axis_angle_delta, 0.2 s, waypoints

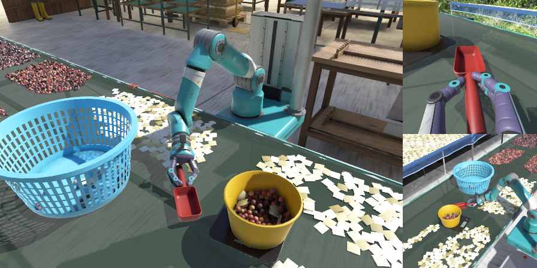R 599 113 30, 68 65 -35, 72 -69 11, 12, tips 0 -14 122, 10 10 122, -10 17 123. Camera 1053 545 608, -65 -52 -55, -62 79 -2

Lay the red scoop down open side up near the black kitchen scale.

position: 0.0 0.0 0.0; rotation: -0.92 0.39 -0.10 0.1; gripper: 1.7; thumb: 0.0 -0.3 0.0; index: 0.0 0.4 0.0; middle: 0.0 0.3 0.0
